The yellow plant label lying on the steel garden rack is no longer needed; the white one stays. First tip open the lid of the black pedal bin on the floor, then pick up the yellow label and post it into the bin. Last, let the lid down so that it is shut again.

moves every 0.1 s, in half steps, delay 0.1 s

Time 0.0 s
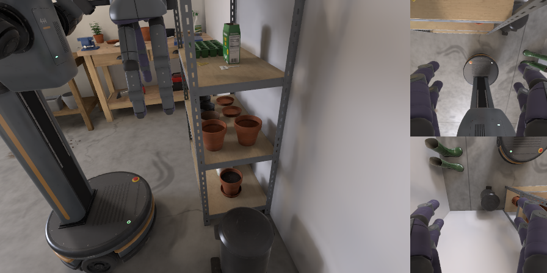C534 R475536346500600500483500599151t522413676i522587676m478587676r478413676e379506318 L436513488500600500517500401152t522588676i522412676m478412676r478588676e381466577

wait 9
R501502501t500501500i500499500m500499500r500501500 L499500501
R506512505500502500500t500509500i500491500m500491500r500509500 L491498510499498499500
R513524509503506500500t500512500i500488500m500488500r500512500 L481496521496494499500
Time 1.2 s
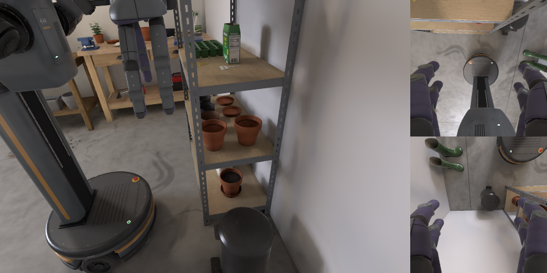C534 R475536346500600500483500599151t522413676i522587676m478587676r478413676e379506318 L436513488500600500517500401152t522588676i522412676m478412676r478588676e381466577

R522540517504510498500t500511500i500489500m500489500r500511500 L469492534493488499500
R531556522504514498500t500507499i500490499m500490499r500510499 L459490546490486499500
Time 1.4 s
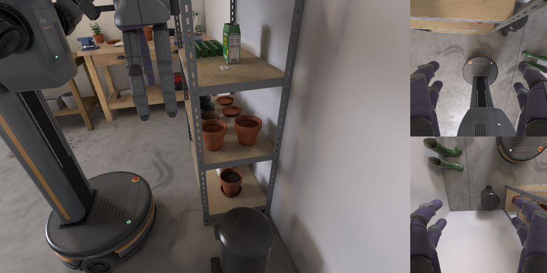C534 R476539347500600501485499599138t522421676i522578676m478578676r478422676e380506318 L434512490500600498519498402152t522588676i522412676m478412676r478588676e378467579

R538574529507516498500t500505500i500489500m500489500r500511500 L447488560490482499500
R547588534508520497500t500505500i500489500m500489500r500511500 L439488569487480499500
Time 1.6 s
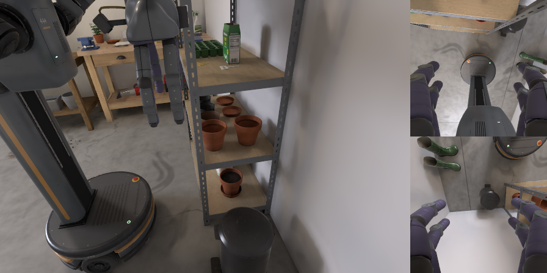C534 R480545349500600502490498600126t522427676i522572676m478572676r478428676e381506319 L429511494501600495524495403152t522588676i522412676m478412676r478588676e372470585

R550598537510524495500t500507500i500488500m500488500r500512500 L436486571487478499500e406550560
R549604538511524494500t500508500i500489500m500489500r500511500 L435486573487476499500
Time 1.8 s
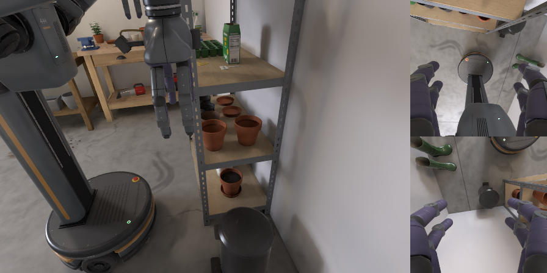C534 R485554353501600505498495600116t522430676i522565676m478565676r478435676e384505320 L423510502503599490531490406152t522588676i522412676m478412676r478588676e364475592

R547608537512526492500t500508500i500489500m500489500r500511500 L433486572487478499500
R547610537514528491500t500508500i500488500m500488500r500512500e525498511 L437486567487480499500
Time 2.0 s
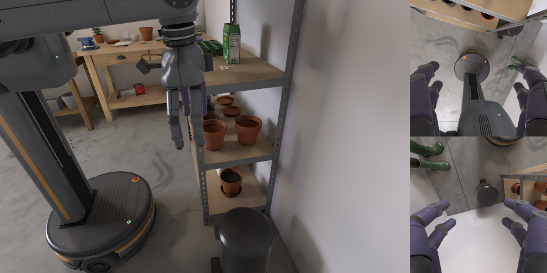C534 R491566357503600509507491599103t522435676i522558676m478558676r478442676e387505321 L416508510505599485540485410152t522588676i522412676m478412676r478588676e353481598

R545612537515528489500t500509500i500488495m500488495r500512495e523502510 L445488558489482501500
R540610536514528488500t500509500i500488489m500488489r500512489 L456492549492484500500
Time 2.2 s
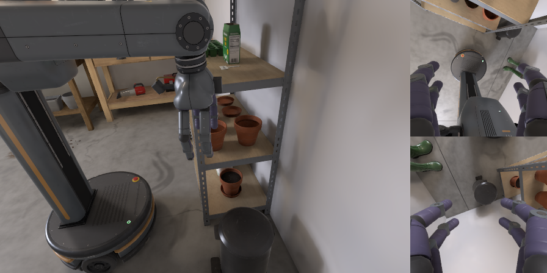C534 R496578361506599513517486598091t522440676i522551676m478551676r478449676e390505322 L409507517508598480546479414152t522588676i522412676m478412676r478588676e343489602

R535616536516528488500t500509500i500487481m500487481r500513481 L469494534496490502500
R533616535519530485500t500511495i500489485m500489485r500511485 L478494521497494503500
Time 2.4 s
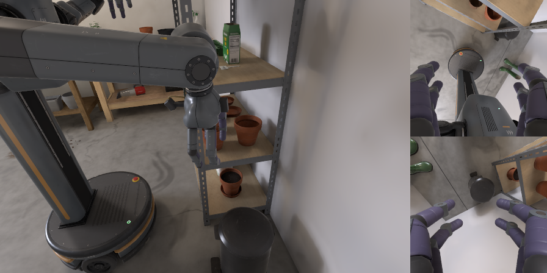C534 R500590365511598517526481595076t522446676i522542671m478542671r478458671e393505324 L404506522509597477551475418152t522588676i522412676m478412676r478588676e336496604

R527618533520532483500t500512489i500497492m500497492r500503492 L489496509499496501500
R522618536519532482500t500512485i500497498m500497498r500503498
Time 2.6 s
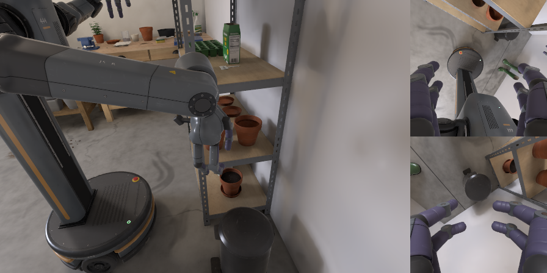C534 R504602370518596522536473590061t522453675i522533658m478533658r478467658e396508325 L402505525510597476554475420152t522588676i522412676m478412676r478588676e333499605

R515620535520534480500t500512485i500497499m500497499r500503499e515528508
R507620534523538478500t500508496i500496498m500496498r500504498e515532508
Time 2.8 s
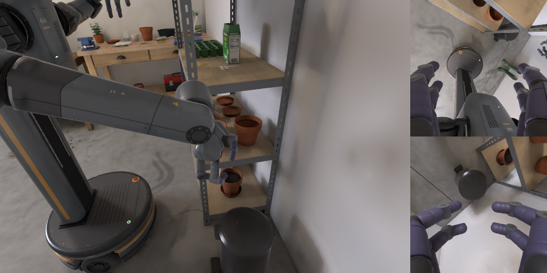C534 R507615374526593525544465583051t522462665i522532656m478532656r478468656e398511326 L401505525510597476554474420152t522588676i522412676m478412676r478588676e332499605

R499618534523542475500t500503503i500489496m500489496r500511496
R489614533521542476500t500497502i500500501m500500501r500500501 L500500500
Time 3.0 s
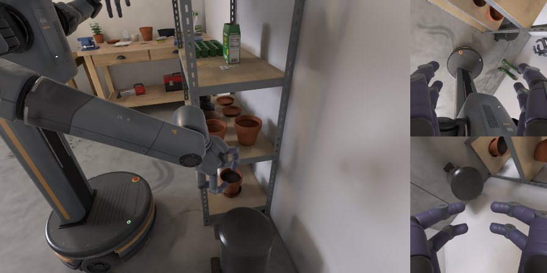C534 R509628378536589529552455573041t522469658i522530656m478530656r478470656e400514327 L401505525510597476554475420152t522588676i522412676m478412676r478588676e332499605

R480606531520542475500t500500495i500502502m500502502r500498502
R473600527520544475500t500502494
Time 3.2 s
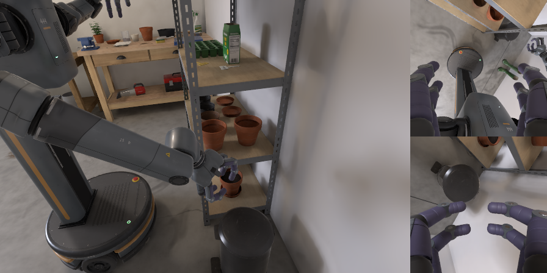C534 R508641381547583529559446560037t522468662i522525654m478525654r478475654e402519328 L401505525510597476554475420152t522588676i522412676m478412676r478588676e332499605

R465594527520544475500i500502500m500502500
R460590526518542474500t500504497i500494497m500494497r500506497
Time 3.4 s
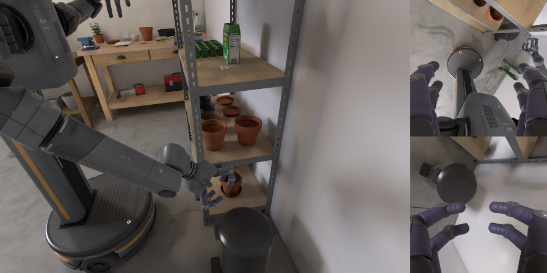C534 R506651384559577526562437546040t522469657i522528656m478528656r478472656e404524330 L401505525510597476554475420152t522588676i522412676m478412676r478588676e332499605

R456582522517540475500t500501500i500501500m500501500r500499500e519572536
R456574519516538476500e516572539
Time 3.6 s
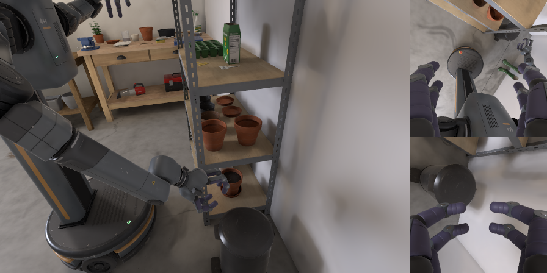C534 R503661387569569521562428531037t522471655i522528655m478528655r478473656e406531333 L401505525510597476554475420152t522588676i522412676m478412676r478588676e332499605

R461558516513532479500e505572534
R467546513512526484500e493566526
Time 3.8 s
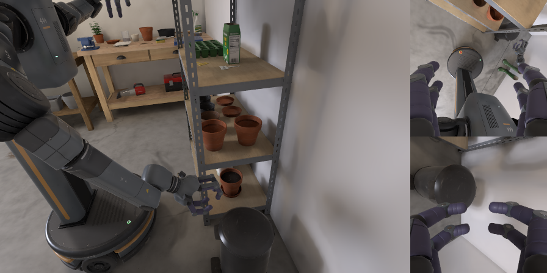C534 R498669389577562515560422518037t522471656i522528656m478528656r478472656e408538337 L401505525510597476554475420152t522588676i522412676m478412676r478588676e332499605

R476532508508520488500e491548519
R483522507504512493500e491536513
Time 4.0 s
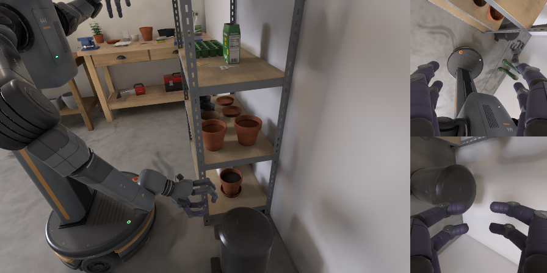C534 R495674390582557509556418508039t522471656i522529656m478529656r478471656e407546340 L401505525509597476554475420152t522588676i522412676m478412676r478588676e332499605

R492510503501506496500
hold
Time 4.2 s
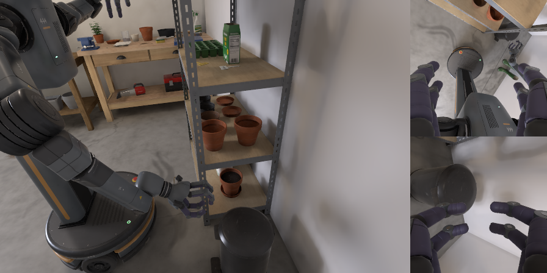C534 R493676390584554506554416504039t522471656i522529656m478529656r478471656e406550342 L401505525509597476554475420152t522588676i522412676m478412676r478588676e332499605

hold
hold
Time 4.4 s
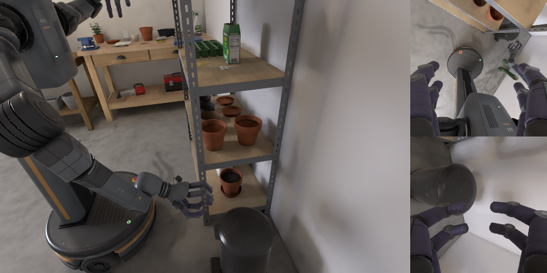C534 R493677391584553505553415504039t522471656i522529656m478529656r478471656e406550342 L401505525509597476554475420152t522588676i522412676m478412676r478588676e332499605

R500502500 L500502500
R500510500e500510500 L500510500e500510500
R500522500e499522499 L500522500e500522500
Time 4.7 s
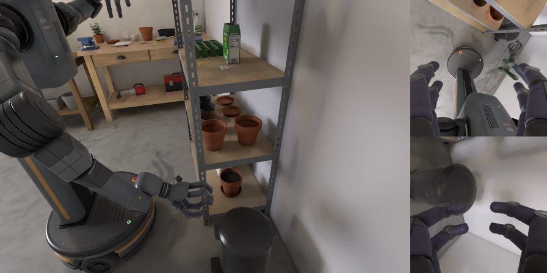C534 R493677391584553505553415504039t522471656i522529656m478529656r478471656e406550342 L401506525510597476554475420152t522588676i522412676m478412676r478588676e332499605

R500532500e500532497 L500532500e500532500
R500540500e500540500 L500540500e500540500
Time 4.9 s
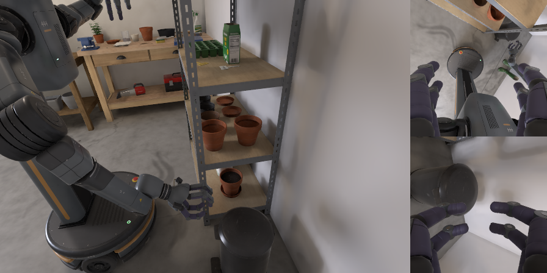C534 R493680391584553505553415504039t522471656i522529656m478529656r478471656e406553342 L401509525509597476554475420152t522588676i522412676m478412676r478588676e332501605

R500548500e500546503 L500548500e497546500
R500550500e502548504 L500550500e497546500
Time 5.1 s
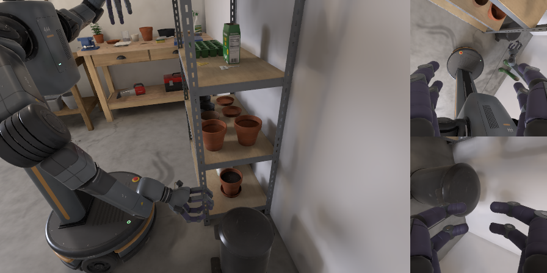C534 R493685391584553505553415504039t522471656i522529656m478529656r478471656e406557342 L401514525509597476554475420152t522588676i522412676m478412676r478588676e332506605

R499548499e500546503 L500546500e497546500
R500544500e500542500 L500542500e500542500
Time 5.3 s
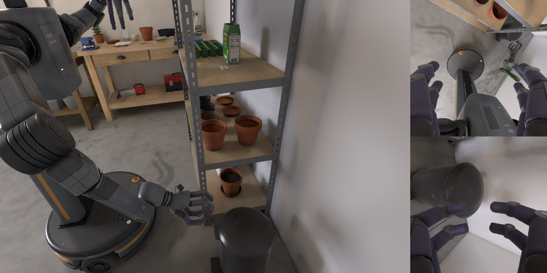C534 R493691391584553505553415504039t522471656i522529656m478529656r478471656e406563343 L401519525509597476554475420152t522588676i522412676m478412676r478588676e332511605

R500542500e500542500 L500542500e500542500
R500542500e500542500 L500542500e500542500
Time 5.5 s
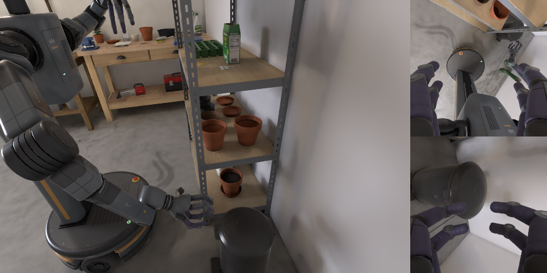C534 R493696390584553505553415504039t522471656i522529656m478529656r478471656e406567343 L401524525509597476554475420152t522588676i522412676m478412676r478588676e332516605

R500542500e500542500 L500542500e500542500
R499542501e500542500 L500542500e500544500
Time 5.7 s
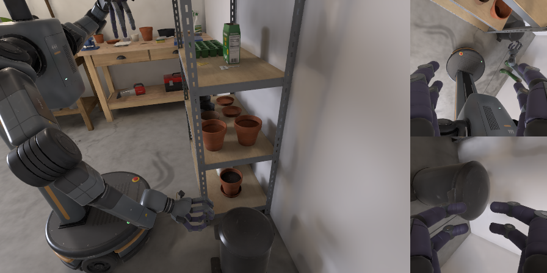C534 R493700390584553505553415504039t522471656i522529656m478529656r478471656e406572343 L401529525509597476554475420152t522588676i522412676m478412676r478588676e332520605

R500542500e499542499 L500542500e500544500
R500540500e499542499 L500542500e500542500
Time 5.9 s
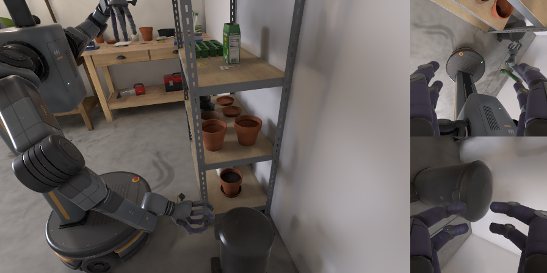C534 R493705391584553505553415504039t522471656i522529656m478529656r478471656e406577343 L401534525510597476554475420152t522588676i522412676m478412676r478588676e332525605

R500540500e500540500 L500540500e500542500
R500540500e500540500 L500540500e500540500
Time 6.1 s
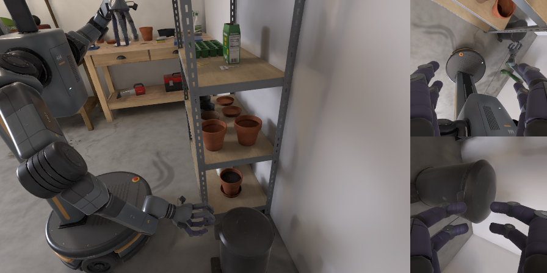C534 R493710391584553505553415504039t522471656i522529656m478529656r478471656e406582343 L401538525510597476554475420152t522588676i522412676m478412676r478588676e332530605

R500538500e500540500 L499538501e500540500
R500538500e500538500 L500538500e500540500
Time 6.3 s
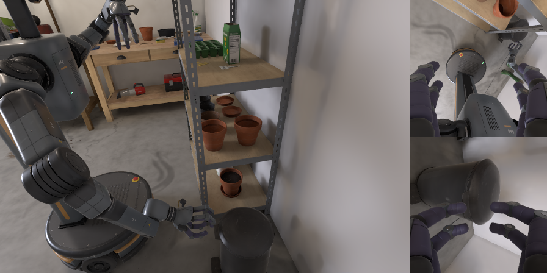C534 R493714391584553505553415504039t522471656i522529656m478529656r478471656e406586343 L401543525510597476554475420152t522588676i522412676m478412676r478588676e332534605

R500538500e500538500 L500538500e500538500
R500538500e500538500 L500538500e500538500
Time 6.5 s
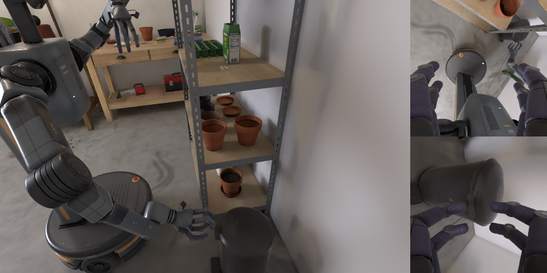C534 R493718390584553505553415504039t522471656i522529656m478529656r478471656e406590343 L401547525510597476554475420152t522588676i522412676m478412676r478588676e332539605

R500538500e500538500 L500536500e500538500
R500532500e498534496 L500532500e501536499
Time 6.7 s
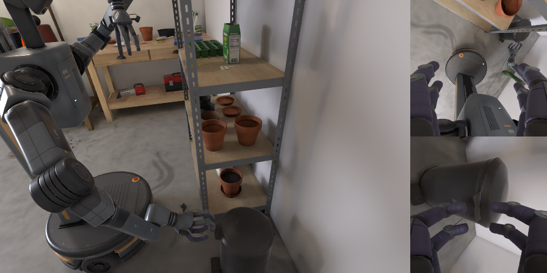C534 R493723390584553505553415504039t522471656i522529656m478529656r478471656e406595343 L401551525510597476554475420152t522588676i522412676m478412676r478588676e332543605

R500524500e498528490 L500524500e504530498
R500512500 L499514499e503518500
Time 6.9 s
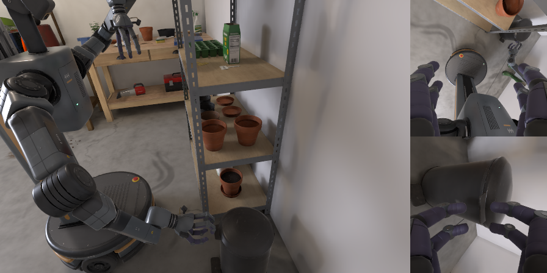C534 R493726391584553505553415504039t522471656i522529656m478529656r478471656e406598343 L401554525510597476554475420152t522588676i522412676m478412676r478588676e332547605

L499504499
hold
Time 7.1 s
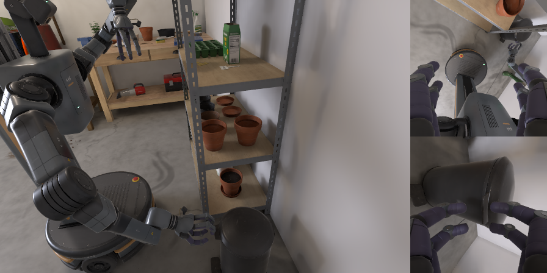C534 R493727391584553505553415504039t522471656i522529656m478529656r478471656e406600342 L401555525509597476554475420152t522588676i522412676m478412676r478588676e332549605

hold
hold
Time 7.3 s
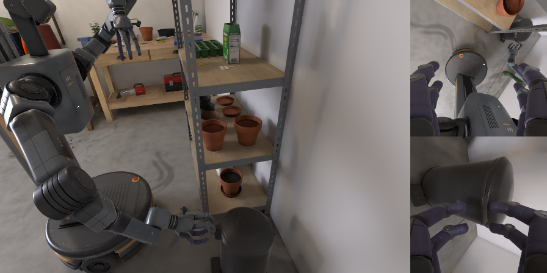C534 R493727391584553505553415504039t522471656i522529656m478529656r478471656e406600342 L401555525510597476554475420152t522588676i522412676m478412676r478588676e332549605

hold
R514502499e496508502
R533502500e495514503
